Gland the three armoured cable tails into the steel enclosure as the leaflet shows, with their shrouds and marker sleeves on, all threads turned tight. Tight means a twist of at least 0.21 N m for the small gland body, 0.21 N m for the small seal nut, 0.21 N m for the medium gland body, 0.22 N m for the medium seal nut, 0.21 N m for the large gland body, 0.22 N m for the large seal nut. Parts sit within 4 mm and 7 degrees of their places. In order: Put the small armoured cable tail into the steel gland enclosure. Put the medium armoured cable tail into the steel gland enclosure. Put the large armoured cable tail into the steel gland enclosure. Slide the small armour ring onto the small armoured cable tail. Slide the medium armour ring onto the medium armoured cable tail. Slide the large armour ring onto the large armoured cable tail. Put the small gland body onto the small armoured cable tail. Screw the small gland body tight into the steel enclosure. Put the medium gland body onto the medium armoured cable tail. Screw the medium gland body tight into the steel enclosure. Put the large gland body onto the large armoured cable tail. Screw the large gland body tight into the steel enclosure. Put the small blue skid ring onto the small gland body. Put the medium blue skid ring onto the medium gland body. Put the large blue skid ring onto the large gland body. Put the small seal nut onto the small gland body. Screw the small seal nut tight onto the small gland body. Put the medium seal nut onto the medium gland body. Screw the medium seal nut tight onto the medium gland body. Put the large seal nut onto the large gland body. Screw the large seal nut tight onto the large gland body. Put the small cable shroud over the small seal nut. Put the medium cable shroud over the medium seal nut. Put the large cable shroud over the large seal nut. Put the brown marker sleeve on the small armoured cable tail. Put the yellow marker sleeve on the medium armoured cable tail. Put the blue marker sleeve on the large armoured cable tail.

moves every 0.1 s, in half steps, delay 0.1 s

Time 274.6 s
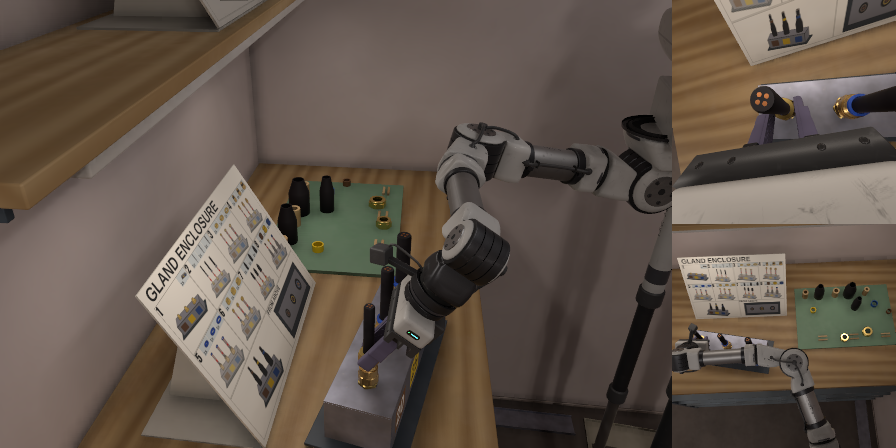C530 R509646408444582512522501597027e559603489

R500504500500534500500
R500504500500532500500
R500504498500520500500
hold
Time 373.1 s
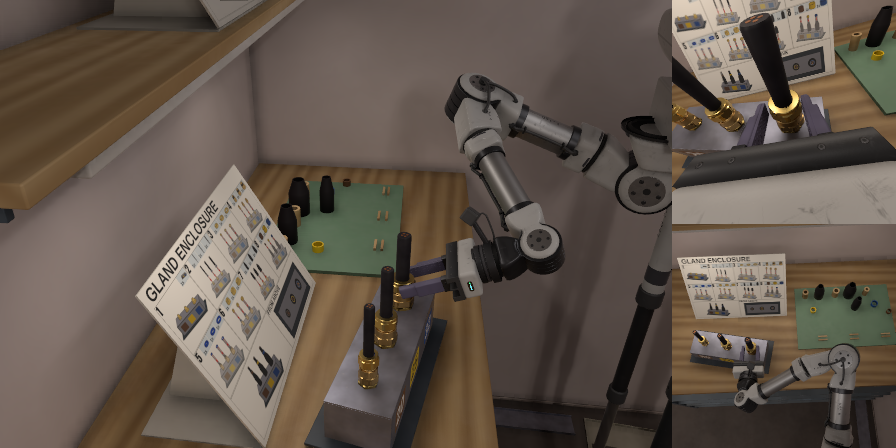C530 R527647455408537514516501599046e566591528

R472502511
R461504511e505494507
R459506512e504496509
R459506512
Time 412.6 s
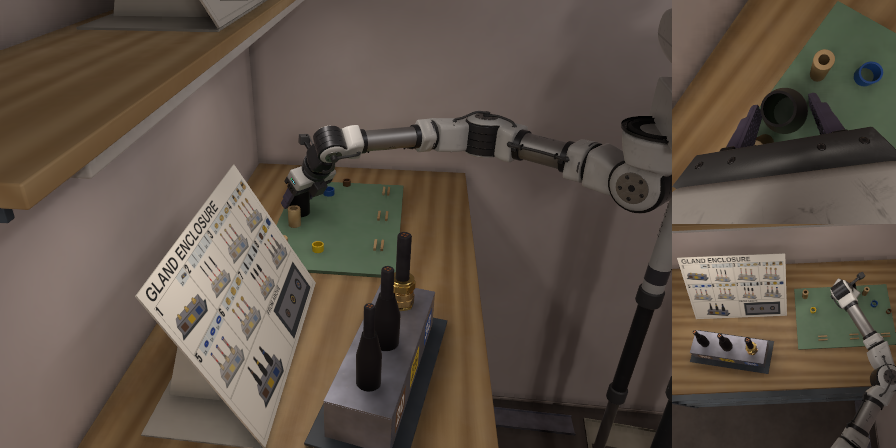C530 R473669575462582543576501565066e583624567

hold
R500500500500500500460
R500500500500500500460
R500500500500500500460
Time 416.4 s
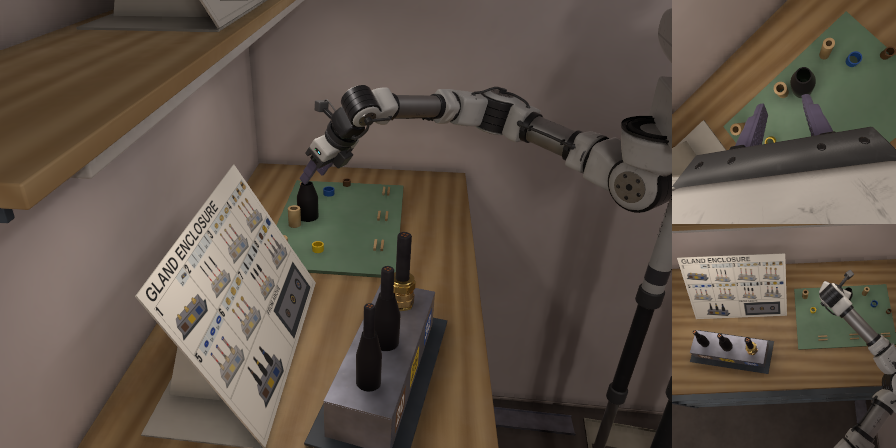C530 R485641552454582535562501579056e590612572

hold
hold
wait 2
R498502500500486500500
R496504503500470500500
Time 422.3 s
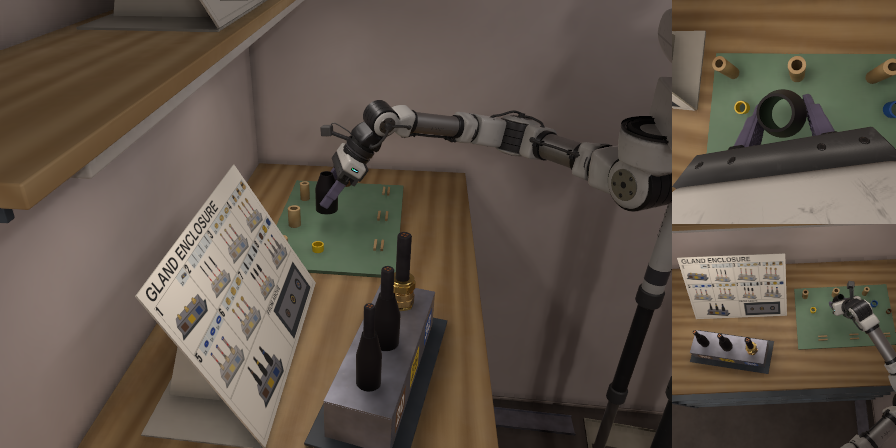C530 R491655550442581493488500599051e607629583

R530454409500504498500
R530452407500504500500
R530450407
R530452409500502500500
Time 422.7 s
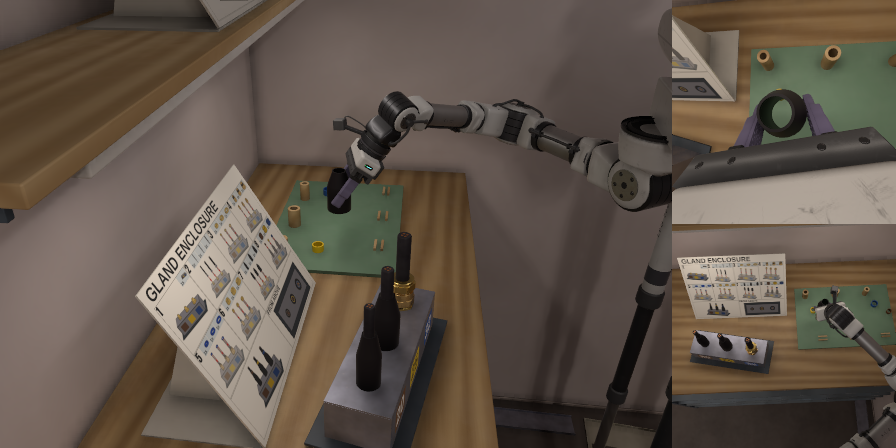C530 R498645531442582495492500600051e604622582

R530454407500504498500
R528452407
R528452409500502500500
R530452409498504500500
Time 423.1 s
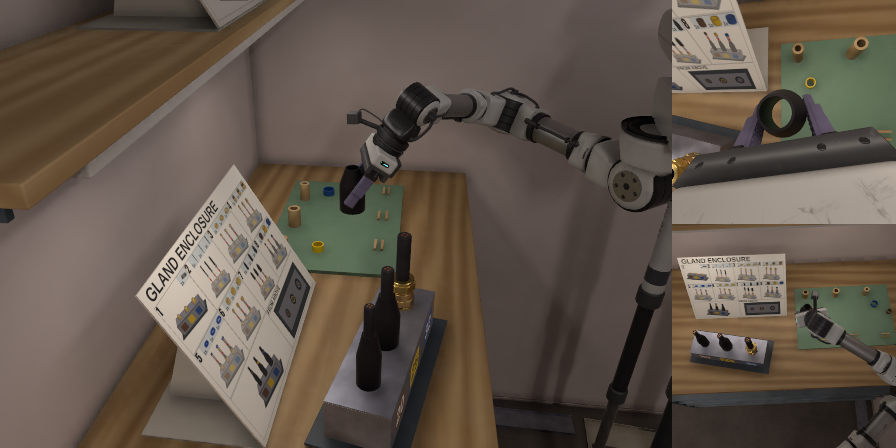C530 R505635511443582497494500600051e596613576

R530454409
R530452407500502500500
R530452409500504500500
R530452409500504500500
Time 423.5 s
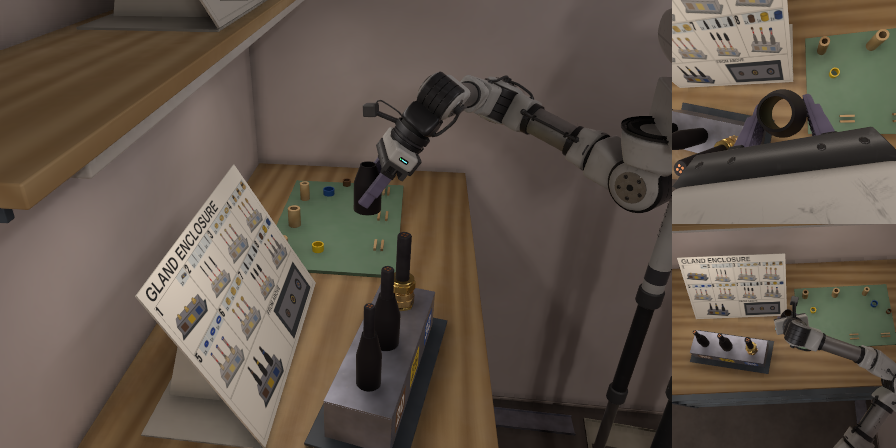C530 R512625492442582498497500600051e588603568

R530452407
R530454407500504500500e459456430
R530468407500506500500
R530484407500508500500
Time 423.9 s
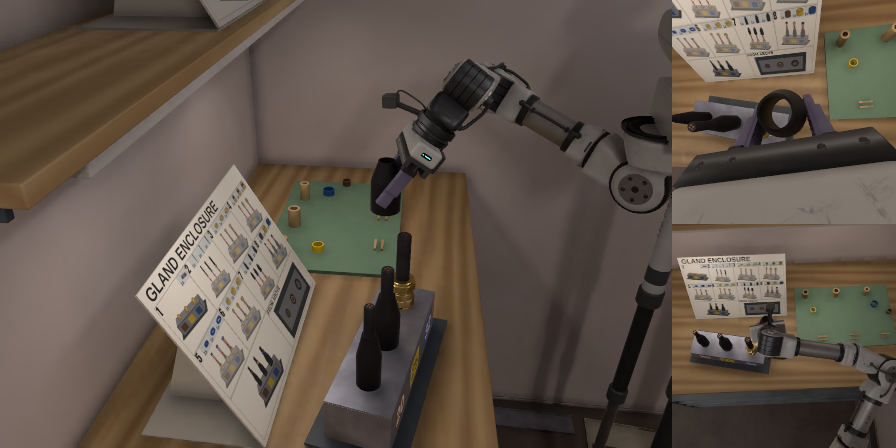C530 R519614472442582500500500600051e579592554

R525506424500510500500
R518520446500510500500
R509516472
hold
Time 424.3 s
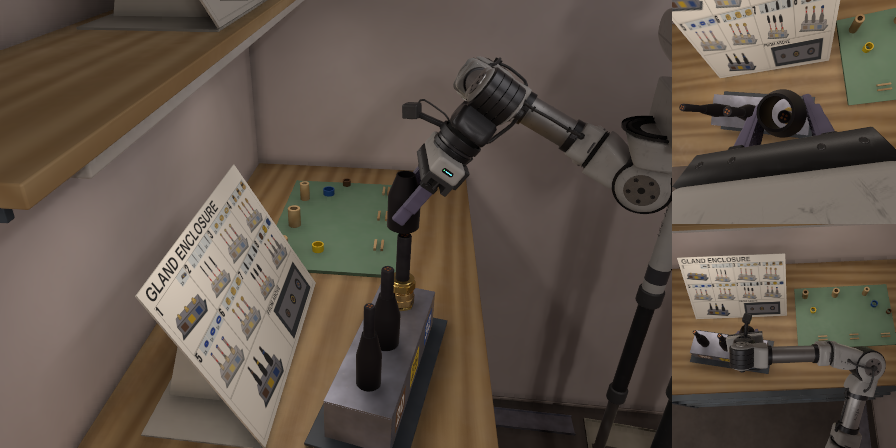C530 R524615456442582504507500600051e573586540

hold
R500500500
hold
hold
hold
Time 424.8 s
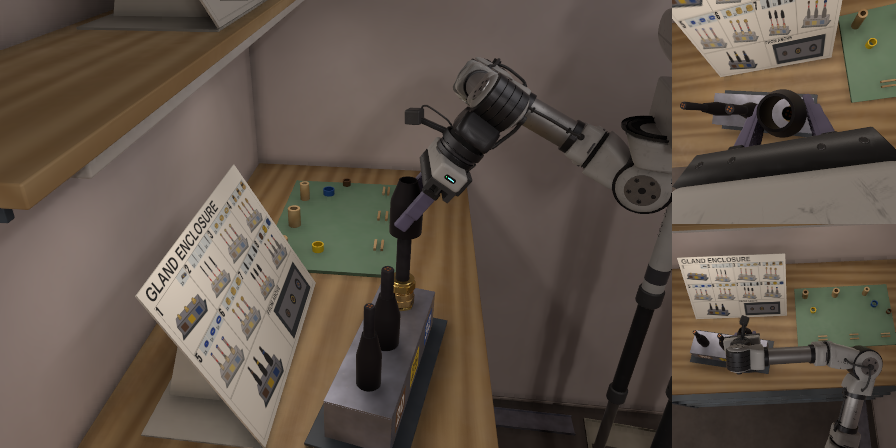C530 R524615454443582504507500600051e572586539

R500504500
R498510500
R498516500
R500522500
R500534500
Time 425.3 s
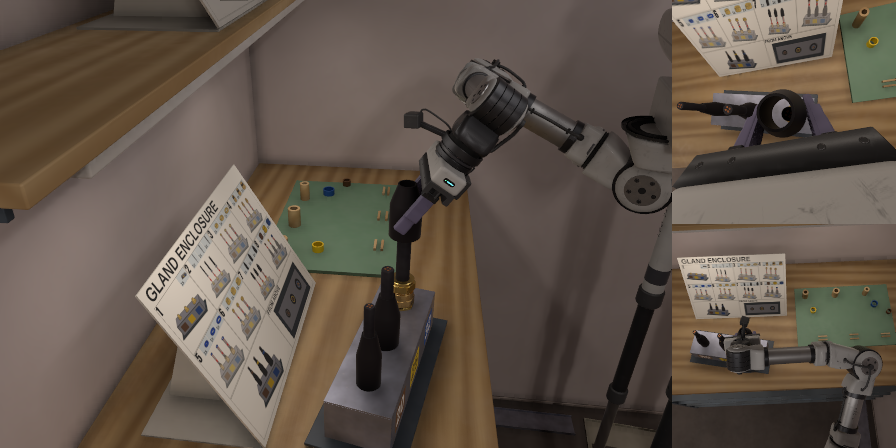C530 R524617454443582504507500600051e572587539

R500548500
R500562500
R500568500
R500564500
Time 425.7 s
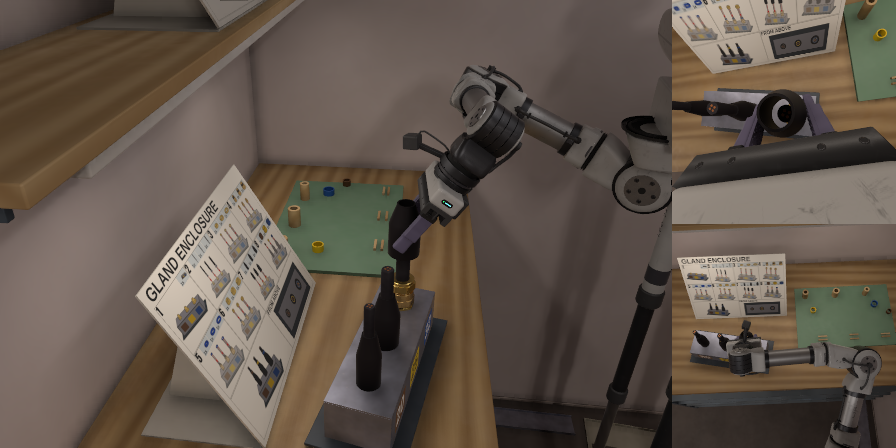C530 R524627454442582504507500600051e571591540

R502552500
R502538500
R500530500
R500534502
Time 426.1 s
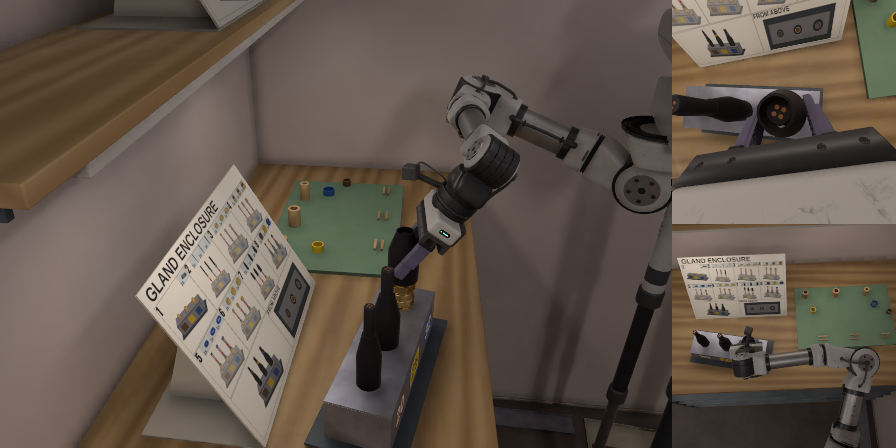C530 R524639454442582504507500600051e569596541

R500542500
R500546500
R500544500
R500532502
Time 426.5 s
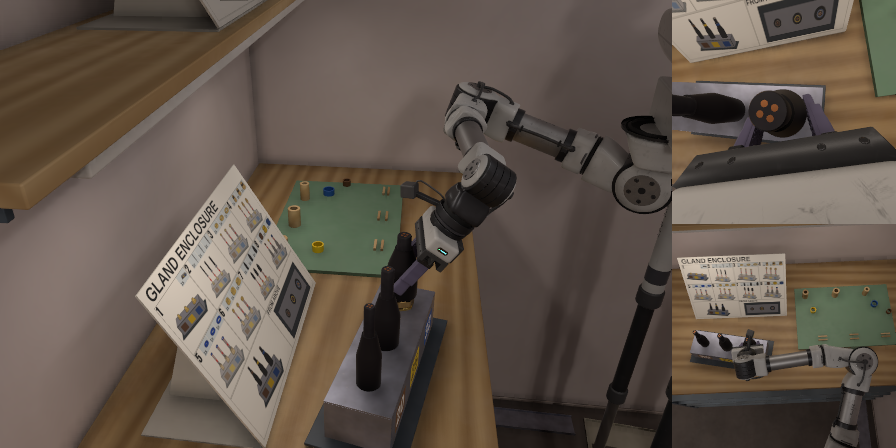C530 R524647454443582504507500600051e568599541

R500520500
R500510500
hold
hold
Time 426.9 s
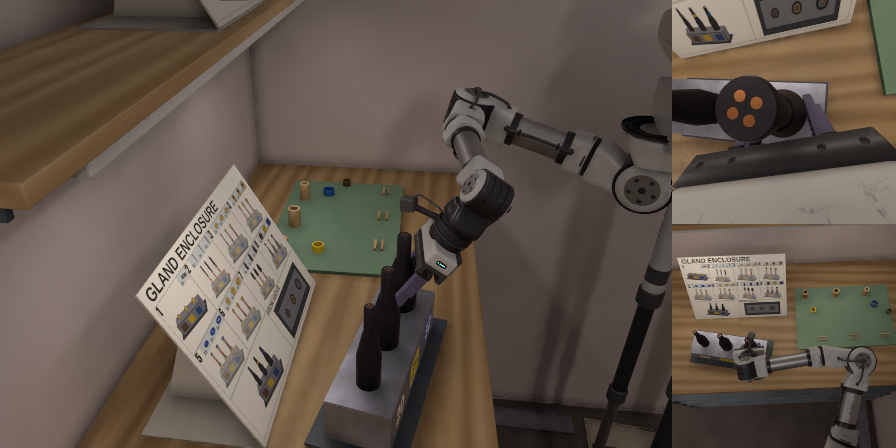C530 R524652455442582504507500600051e568602541

R500502500500500500515
hold
hold
hold
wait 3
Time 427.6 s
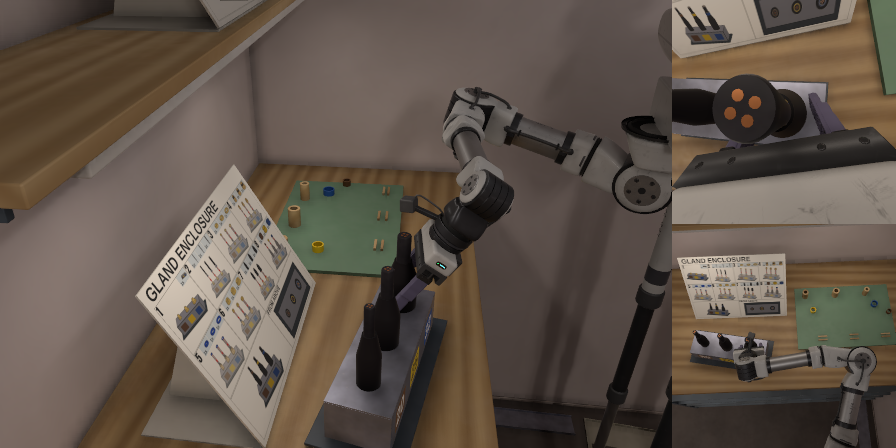C530 R524652455443582504507500600066e568602541

hold
R524486498
R548470497
R564450496
R569434499500502498469
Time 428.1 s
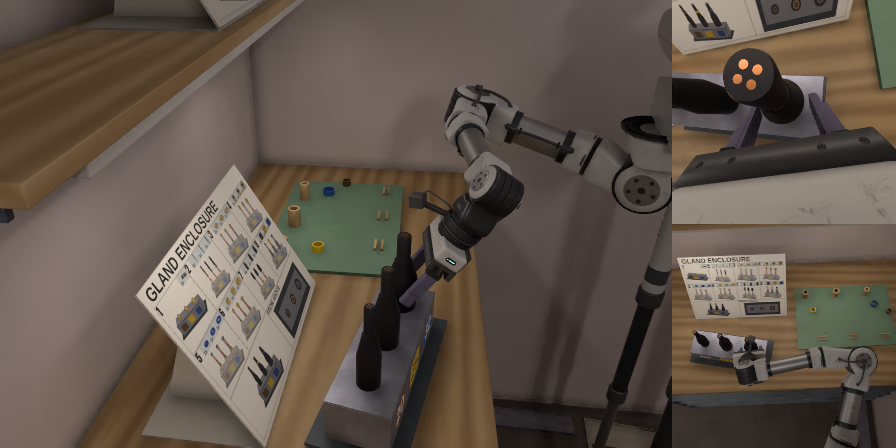C530 R529649454442582504507500600066e569600542

R571426509e515466505
R569424520500502500500e521468514
R562428539500504500500
R552434560500506500500
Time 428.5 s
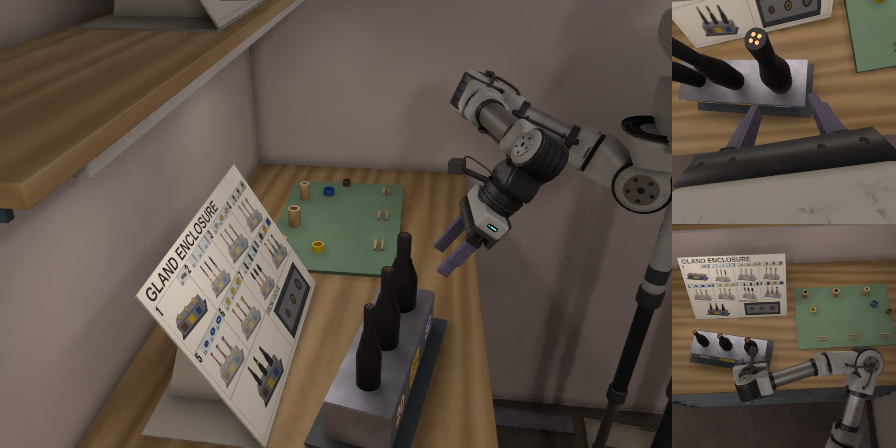C530 R544634456442582504508501600064e572592543

R535448579500508498500
R517462594502510498500
R501476604502510500500e579496585
R487488608500510500500e587506586
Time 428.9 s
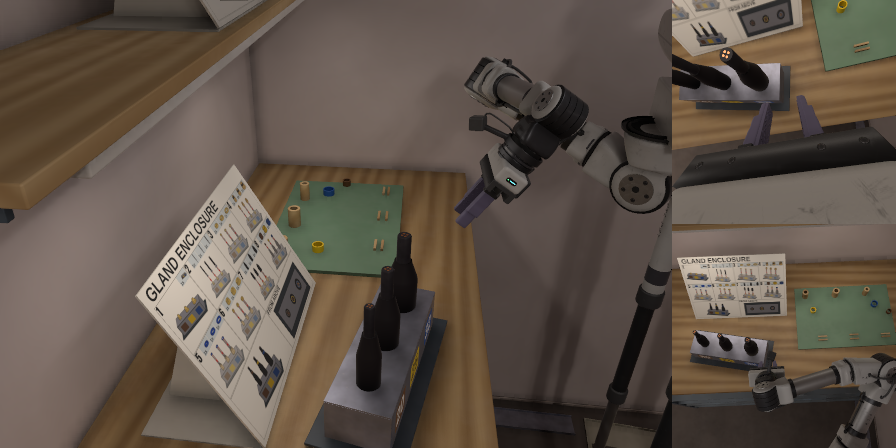C530 R552623472443582507513501599035e582590556

R481498607500510500500
R474504604500510500500e582524568
R472504605502510500500e588512561
R474504604502508500500e583520552
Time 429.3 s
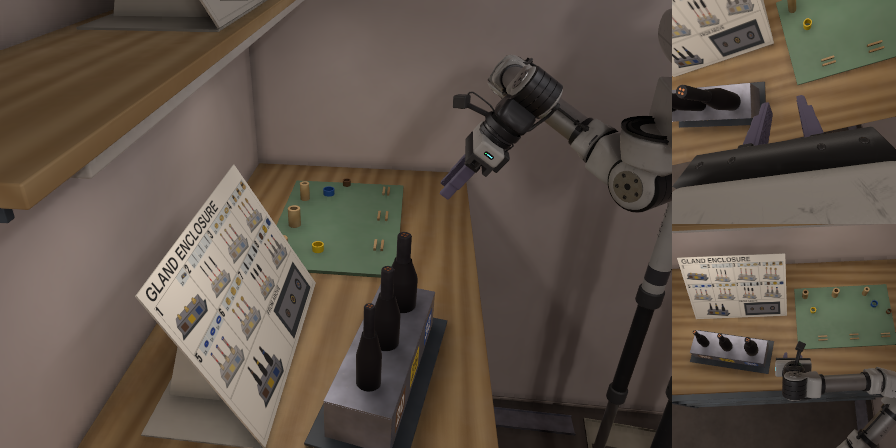C530 R548622495443582511520501598035e600594574

R474504604500508500500e571536546
R472506605500510500500
R472506603500510500500
R474506602500508500500
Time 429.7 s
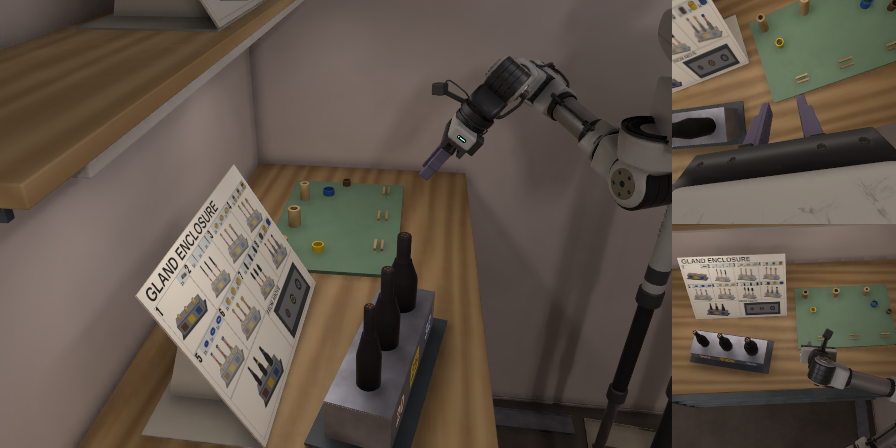C530 R542623517444582515526500596035e616600584

R474506604500508500500
R474506604502510500500
R474504602502510502500
R474504602500510502500
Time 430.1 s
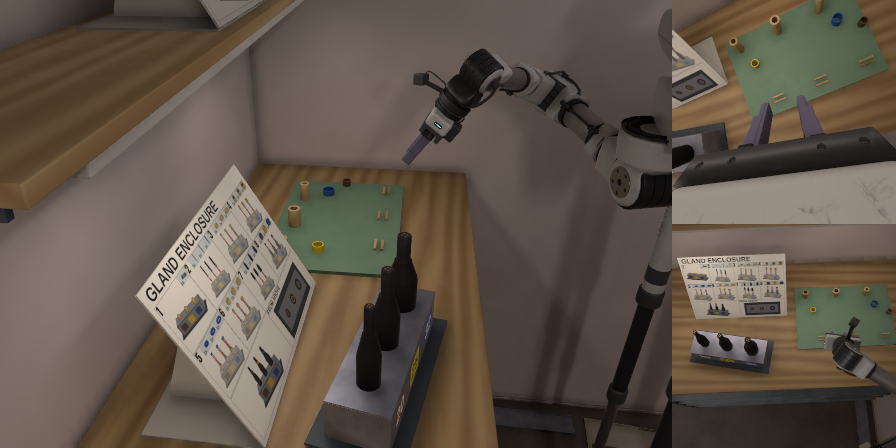C530 R536624539446582518532500595035e627607589

R474506602500508500500
R472506603500508500500
R472510603500510500500
R472514601502510502500e505524503
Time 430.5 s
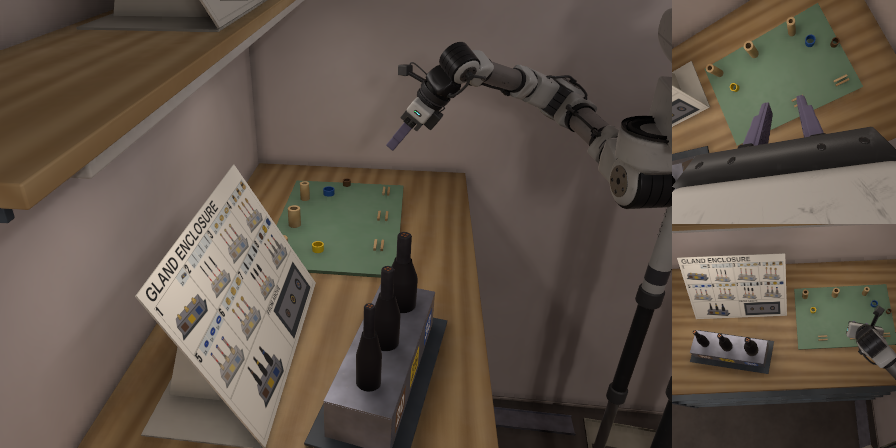C530 R530625561447582521538501592035e633611591

R469520599502508502500e498526502
R467528596500508500500e494522501
R466538592500508500500e490520500
R465548586500506502500
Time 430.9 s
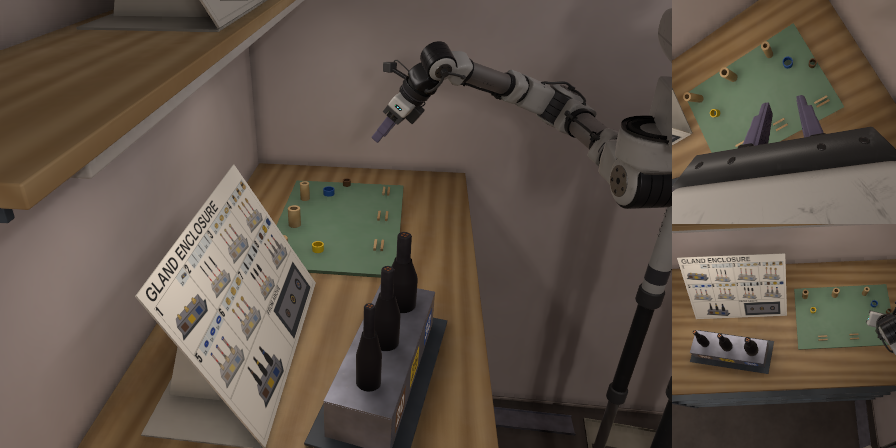C530 R524629583449582525544501590035e633616591

R462558578502506502500
R460566570502506502500
R461572562500506500500
R461578554500504500500
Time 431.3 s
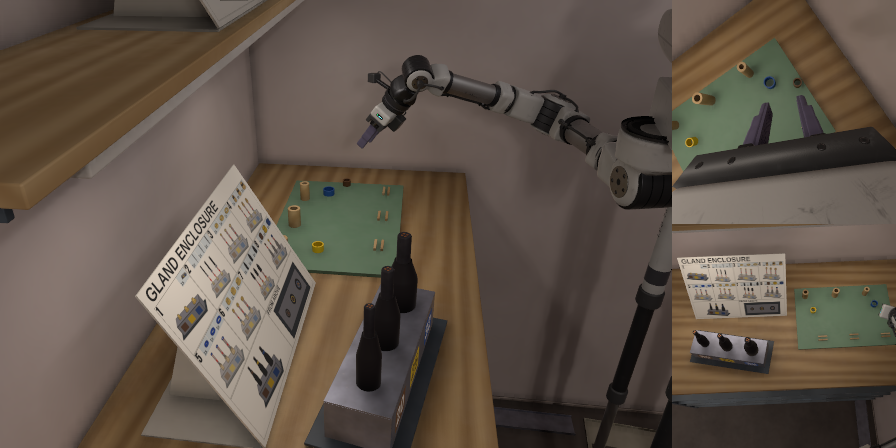C530 R515641600449582527548501588035e630622591

R459586544
R460586538502502502500
R466574527
R477556517500502502500
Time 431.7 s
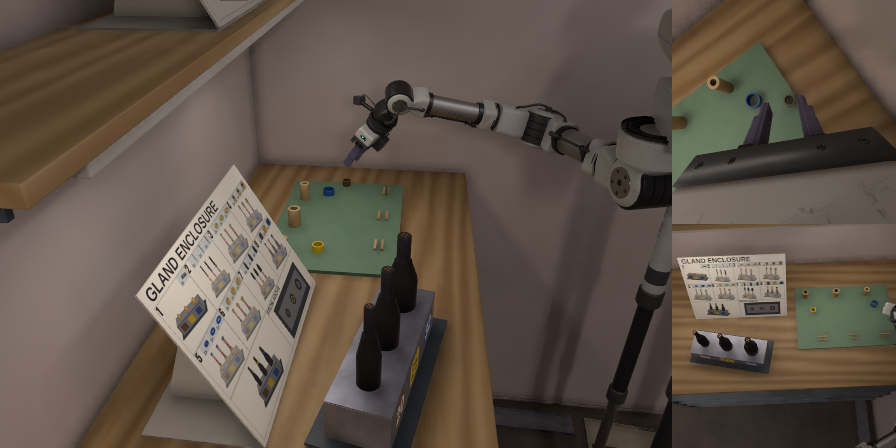C530 R507659611450582528550501586035e624630589

R487532506
hold
hold
hold
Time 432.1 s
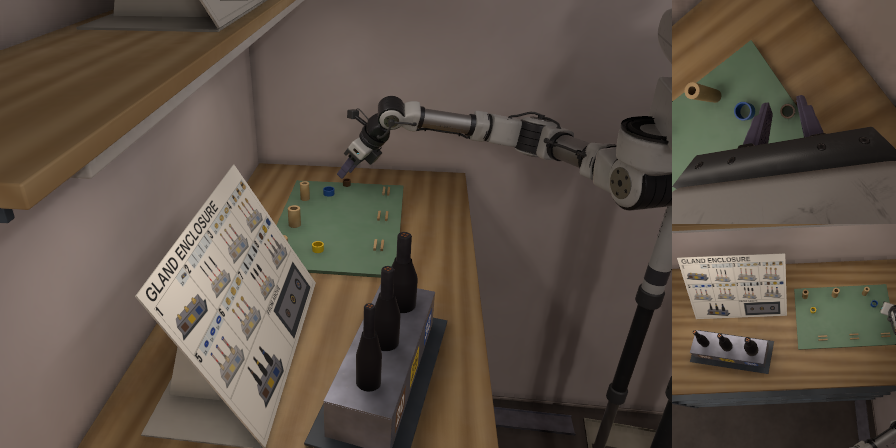C530 R504667613450582529551501586035e621633588

hold
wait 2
R500514500
R500528500
R500532500
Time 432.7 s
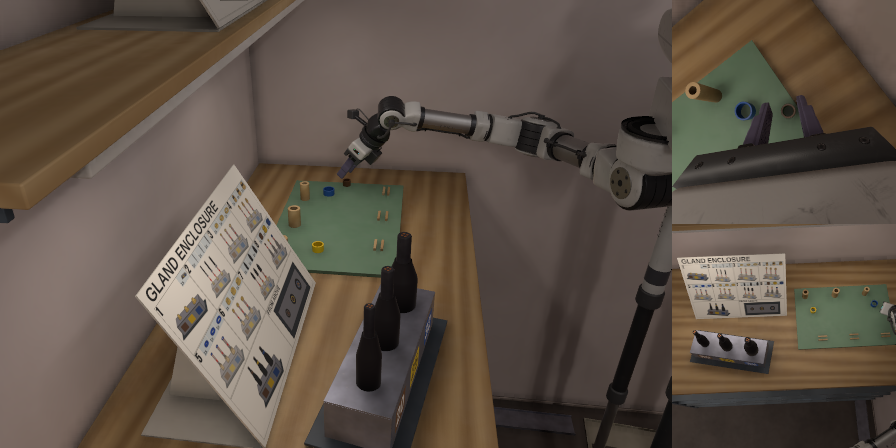C530 R504668613450582529551501586035e621634588

R500524500
R500518500
R500512500
hold
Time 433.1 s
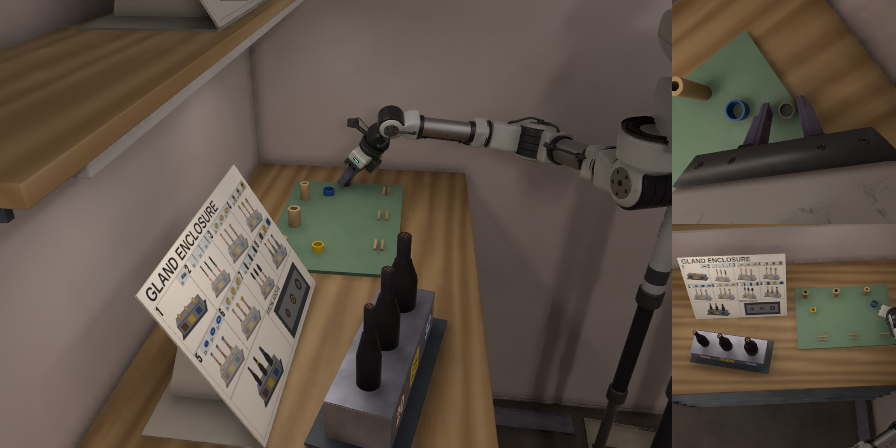C530 R504673613450582529551501586035e622637588

hold
R500500500500500500465
hold
hold
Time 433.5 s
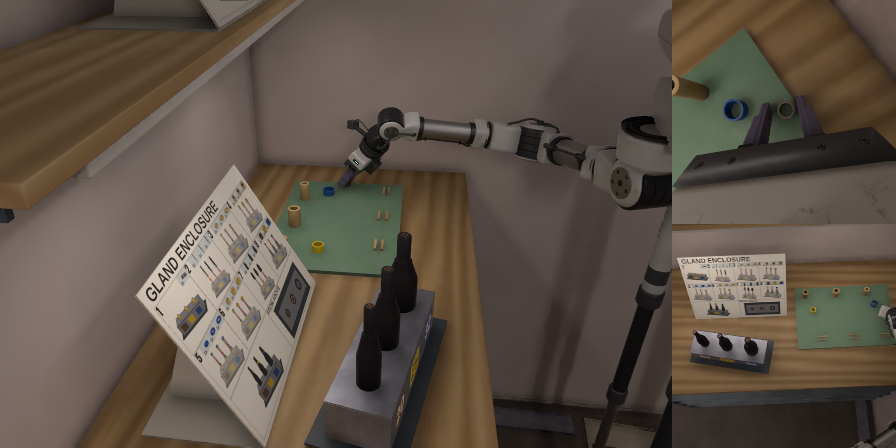C530 R504674613450582529551501586033e622637588

hold
hold
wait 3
R501490473
R502478445500498500500
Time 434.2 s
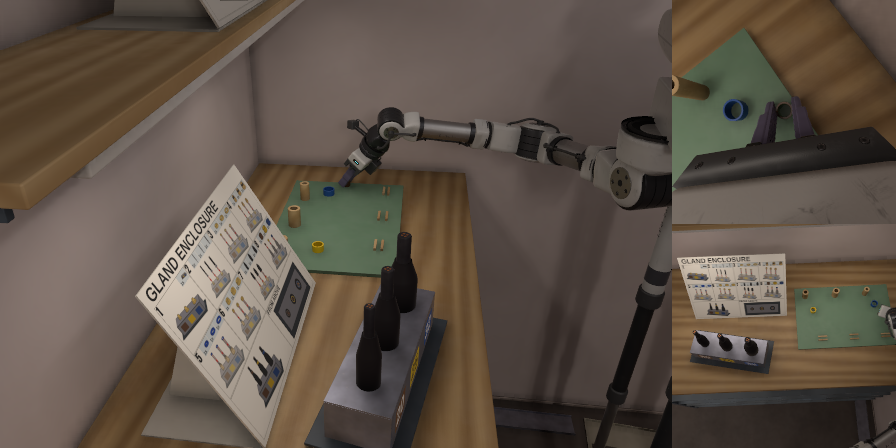C530 R504674613450582529551501586022e622637588

R502466420500496498500
R503462406500494498500
R502464398500494500500
R501464396500494500500
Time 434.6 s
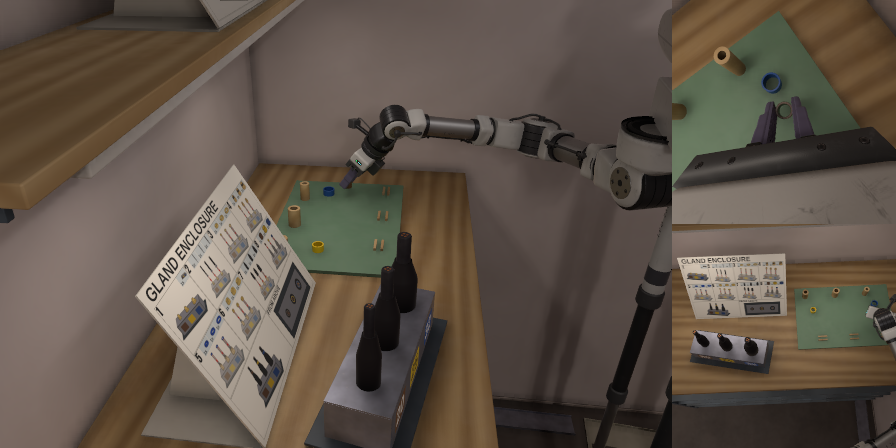C530 R504667595449582528548500588022e622634588

R501464394498494500500
R501466394498492498500
R501468396500492498500
R501468396500492500500
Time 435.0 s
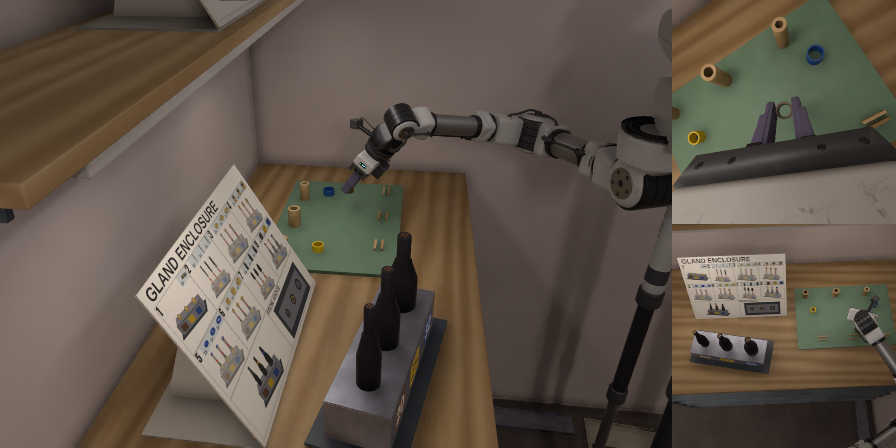C530 R505659572448582525544501590022e619631588

R501468394500492500500
R501468394500492500500
R501468396500492500500
R501468396500492498500
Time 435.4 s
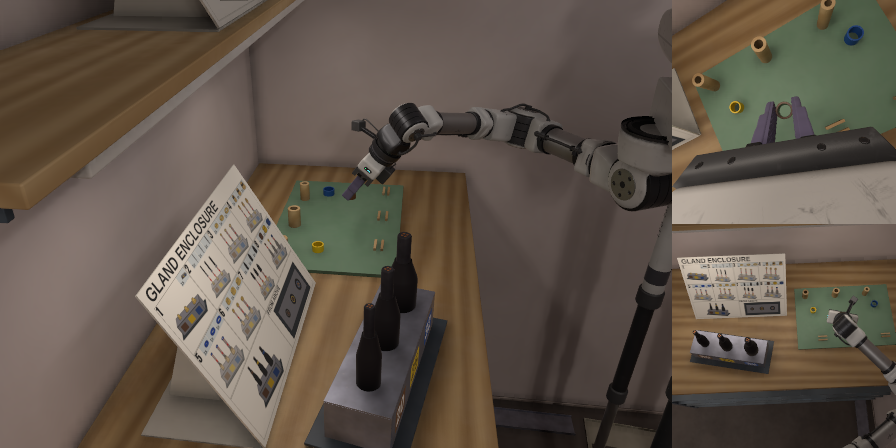C530 R506652549446581522539500592022e611626585

R501466394500492498500
R501466394498492500500
R501468396498492500500
R501468396500492500500
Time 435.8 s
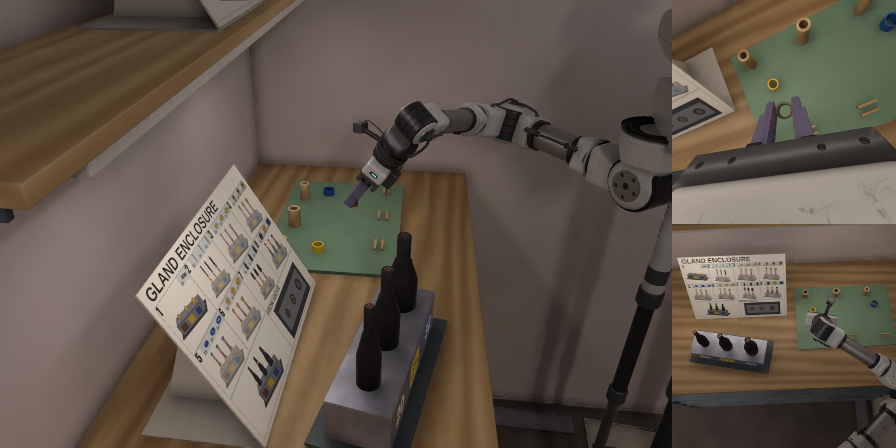C530 R506645527446582519533501594022e600621579

R501468394500492500500
R501468394500492500500
R499466396500492500500
R501466396500492500500
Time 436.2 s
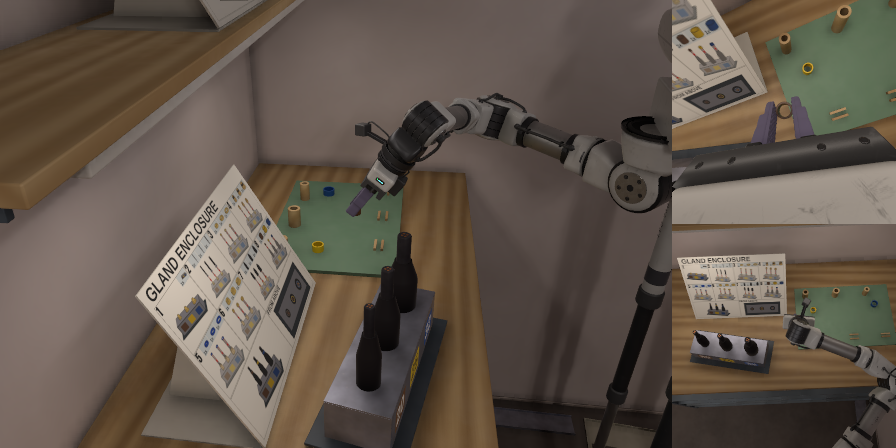C530 R507638504445582516527500596022e587614570

R501466394500492500500e443476435
R501468394498492500500
R501468394500492500500
R501466396500492500500e460454426
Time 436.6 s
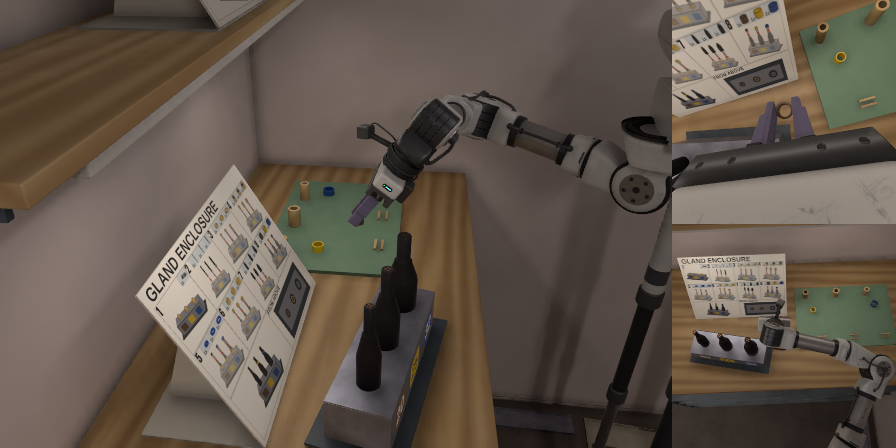C530 R507631482444582512522501598022e575609556

R501466396500492500500e470440426
R501466396498492500500
R501466396498492502500
R501468394500492502500
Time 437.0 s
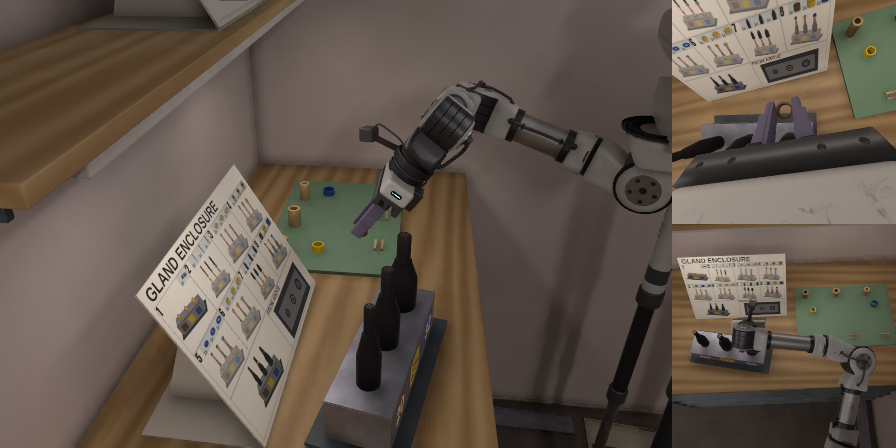C530 R508624459444582509516501599022e568598539

R501468394500492500500
R503470394500492500500
R503476394498492500500
R500486392498494500500
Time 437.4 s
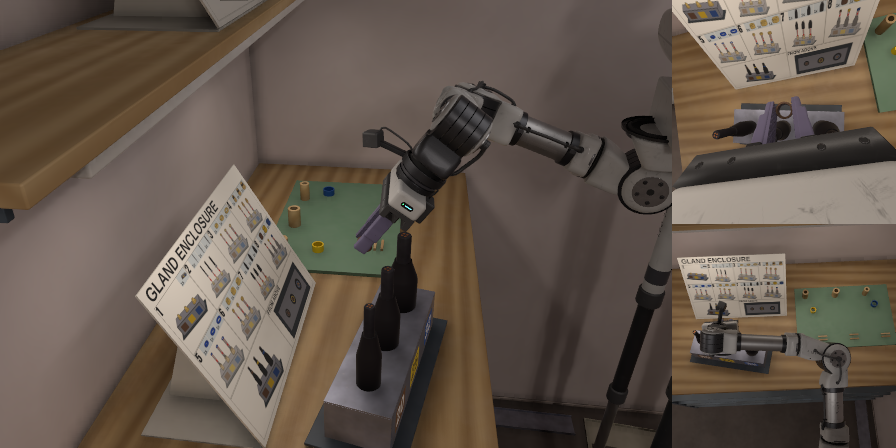C530 R508617436443582506511500599022e563593519

R500500392500496502500
R501510394500496502500
R500516413
R500516435
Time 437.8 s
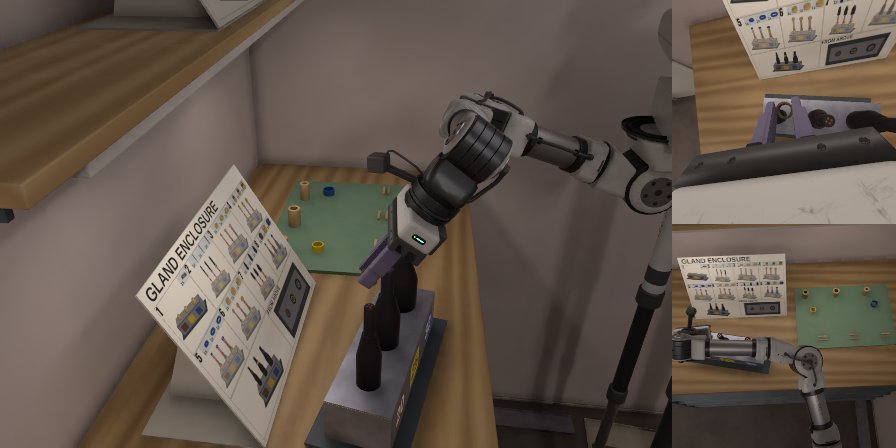C530 R509618413443582504507500600022e562591498

R500510465
hold
hold
R500500500
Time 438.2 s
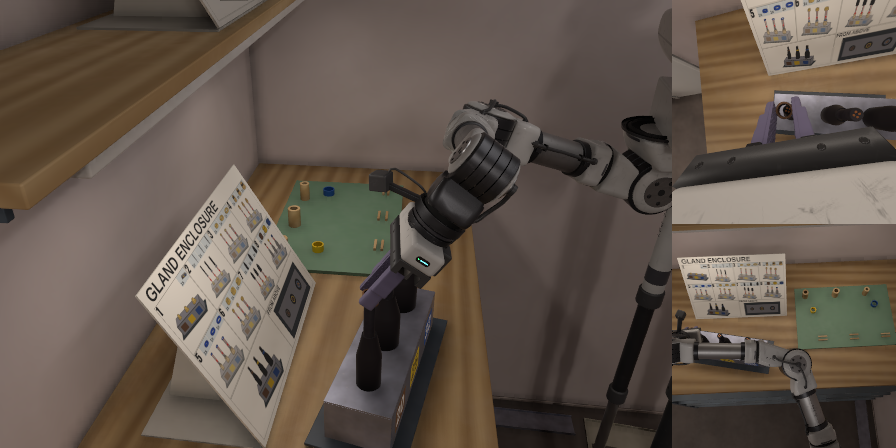C530 R509619407443582504507501600022e562592490

hold
hold
hold
R498504502
R498510502
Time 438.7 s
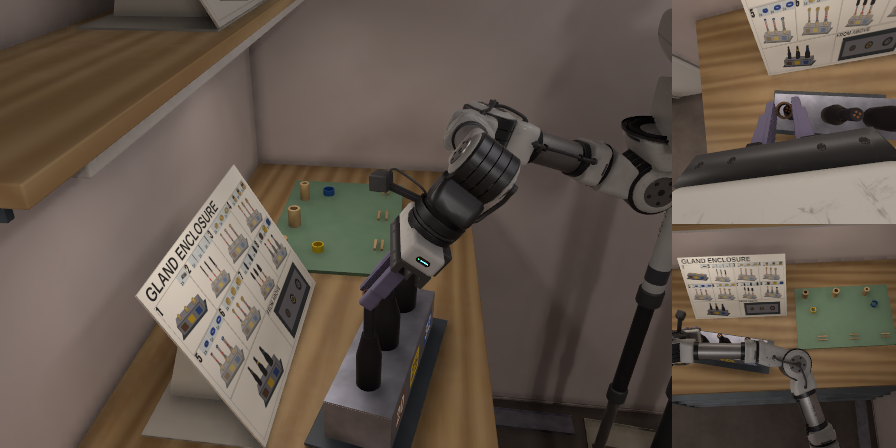C530 R509620407443582504507501600022e562592490

R498516502
R500520502
R500530500
R500538500
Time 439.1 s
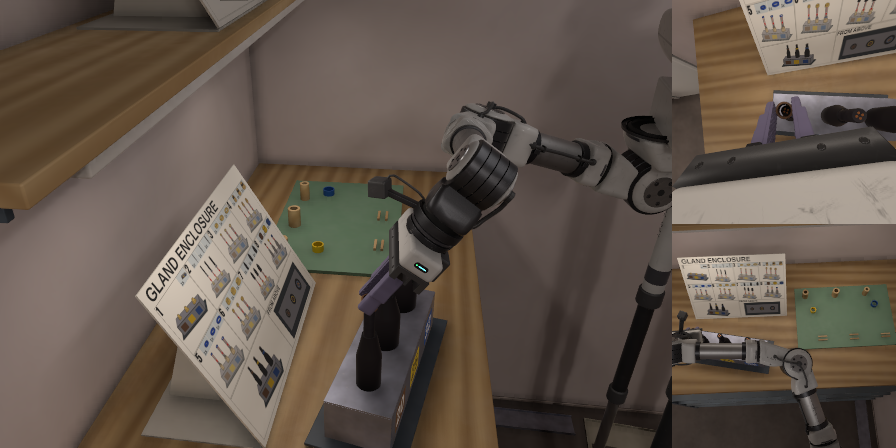C530 R508623407443582504507501600022e562594491

R500542500
R500540500
R500532500
R500520500
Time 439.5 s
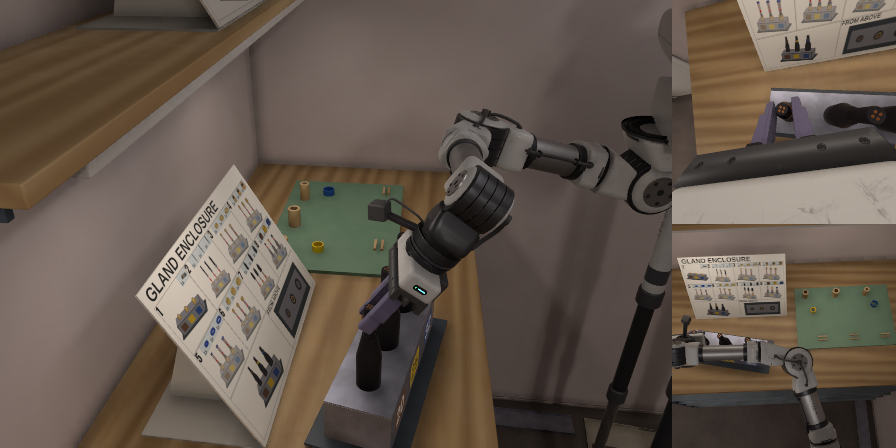C530 R508631407443582504507501600022e560598492

R500508500
R500502500
hold
hold
R500502500500500500513
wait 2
